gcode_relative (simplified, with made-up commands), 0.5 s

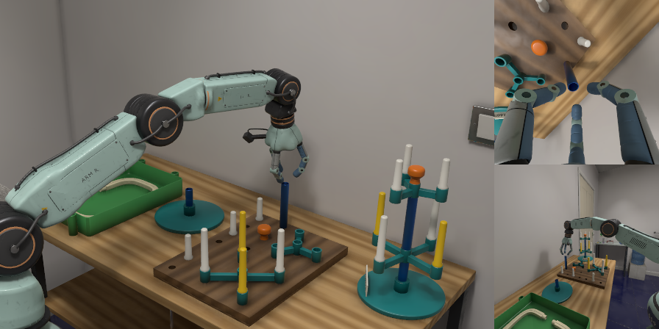R 569 -407 186, 21 -4 -98, 95 -24 21, 38, tips 0 -27 146, 24 13 146, -23 14 147. Base. Camera -902 -734 821, 89 26 -38, 29 -96 2

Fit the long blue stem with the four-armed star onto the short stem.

G91 G1 X-0.3 Y0.0 Z-15.3 A-0.2 B0.0 C0.0 S32.7
M100 (thumb) 0.0 4.9 0.0
M100 (index) -4.2 -2.4 0.7
M100 (middle) 4.9 -3.0 -0.1
